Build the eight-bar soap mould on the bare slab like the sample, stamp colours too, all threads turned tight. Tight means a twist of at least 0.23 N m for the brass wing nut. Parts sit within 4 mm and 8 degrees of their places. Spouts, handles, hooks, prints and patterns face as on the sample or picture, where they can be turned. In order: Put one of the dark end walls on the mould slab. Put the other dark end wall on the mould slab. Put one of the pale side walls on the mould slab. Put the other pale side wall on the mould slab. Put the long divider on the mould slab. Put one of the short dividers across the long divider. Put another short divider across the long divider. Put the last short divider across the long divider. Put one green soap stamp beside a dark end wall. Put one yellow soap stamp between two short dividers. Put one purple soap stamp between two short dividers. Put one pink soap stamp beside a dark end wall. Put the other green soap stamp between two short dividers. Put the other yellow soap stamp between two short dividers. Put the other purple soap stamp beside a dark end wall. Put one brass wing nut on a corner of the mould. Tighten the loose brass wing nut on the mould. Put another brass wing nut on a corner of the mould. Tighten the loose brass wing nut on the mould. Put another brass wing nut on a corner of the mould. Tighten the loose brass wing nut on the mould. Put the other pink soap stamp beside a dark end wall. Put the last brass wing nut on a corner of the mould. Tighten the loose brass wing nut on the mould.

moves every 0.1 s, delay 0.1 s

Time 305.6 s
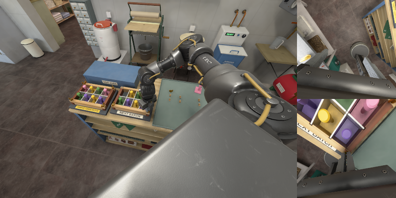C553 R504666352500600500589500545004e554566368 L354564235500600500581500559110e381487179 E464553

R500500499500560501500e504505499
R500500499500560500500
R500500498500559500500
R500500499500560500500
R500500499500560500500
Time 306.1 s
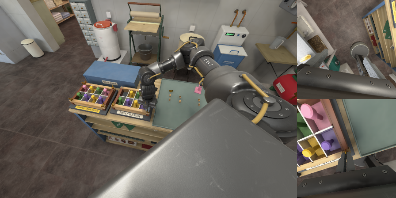C553 R504666352500600500590500456004e556569367 L354564235500600500581500559110e381487179 E464553

R500500499500560500500e502505499
R500499499500560501500
R499499499500559500500
R499499499500559500500e499501500
R499499499500559501500e498496501
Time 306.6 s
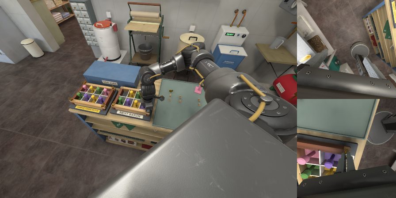C553 R504666352500600500507500400004e557572367 L354564235500600500581500559110e381487179 E464553

R499499499500560501500
R499499499500560501500
R499499500500556501500e503504499
R500499500500537501500
hold
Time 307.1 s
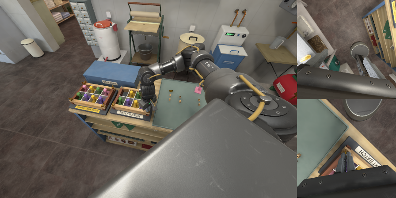C553 R504666352500600500415500448004e557573366 L354564235500600500581500559110e381487179 E464553

R500499500
R500499500501500500500
hold
hold
R500499500500500500533
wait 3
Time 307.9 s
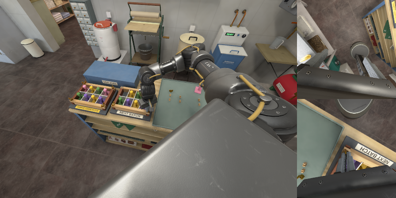C553 R504666352500600500412500453004e557573367 L354564235500600500581500559110e381487179 E464553

hold
hold
hold
hold
R500500500500488500500
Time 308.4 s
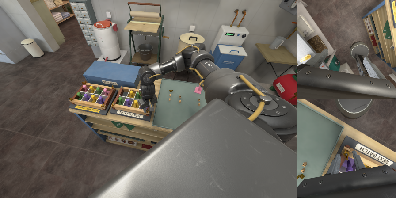C553 R504665352500600500412500453037e557573367 L354564236500600500581500559110e381487179 E464553

R500500500500466500500
R500500500500448500500
R500500499500440500500e498492502
R500500500500439500500
R500500500501440500500
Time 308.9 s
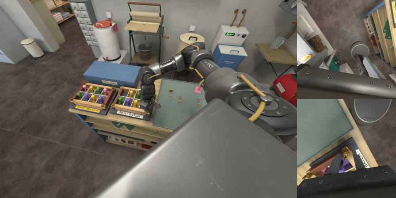C553 R504666352500600500465500406037e556570367 L354564235500600500581500559110e381487179 E464553

R500500500500440500500
R500500500500440500500e497491502
R500500500500440500500
R500500500501440500500
R500499500500440500500
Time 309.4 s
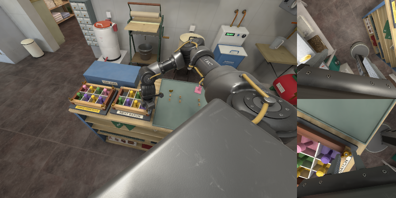C553 R504666352500600500555500416037e555568368 L354564235500600500581500559110e381487179 E464553

R500500500500440499500
R500500500500440500500e494491501
R500500500500440500500
R500499500500440500500
R500500500500440500500
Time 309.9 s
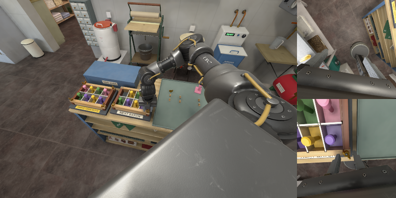C553 R504666352500600500600500505037e553564368 L354565235500600500581500559110e381487179 E464553

R500500500500439500500
R500500500500440500500e494491501
R501500500500440500500
R500499500501440500500
R500500499500440500500
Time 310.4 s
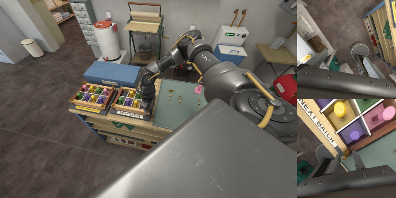C553 R504666352500600500536500593037e550560369 L354565235500600500581500559110e381487179 E464553

R500500500500440500500
R501500501500440500500e499498500
R500500500500440500500
R500500500500440500500
R500500500500440500500e501501500
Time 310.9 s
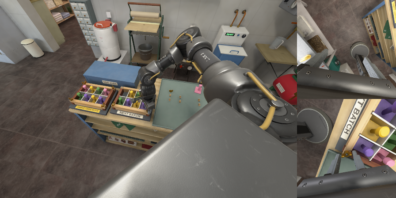C553 R504666352500600500446500584037e549559369 L354564235500600500581500559110e381487179 E464553

R500500500500440500500
R500500500500439499500
R500500500500453500500
R500500500500474500500
hold
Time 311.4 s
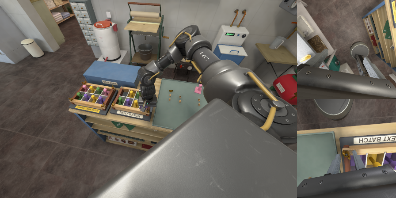C553 R504666352500600500400500501037e548557369 L354564235500600500581500559110e381487179 E464553

hold
hold
R500500500500501500463
hold
hold
hold
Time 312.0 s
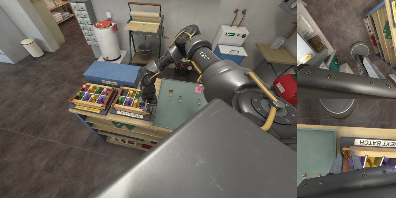C553 R504666352500600500400500494022e548557369 L354564235500600500581500559110e381487179 E464553

hold
hold
R500499500500512500500
R500499500500534500500
R500499500500552500500
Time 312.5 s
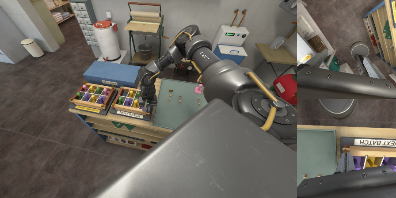C553 R504666352500600500400500499004e548557369 L354564235500600500581500559110e381487179 E464553

R500499500500559500500
R500499500500561501500
R500499500500560501500
R500499500500560500500e503506499
R500499499500560500500
